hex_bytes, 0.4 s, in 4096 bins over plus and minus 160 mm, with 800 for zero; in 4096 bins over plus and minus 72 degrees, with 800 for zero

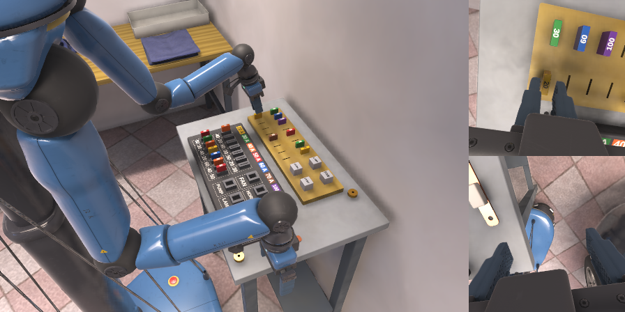R 45 739 390, 0 100 0, 34 0 -94, 94. L 34 739 1036, 19 98 6, 34 -1 -94, 18. Base. Camera 806, -5 69 73, 100 7 0

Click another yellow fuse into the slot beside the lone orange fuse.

8008008008008008000007FB801811800800800CE4800800800
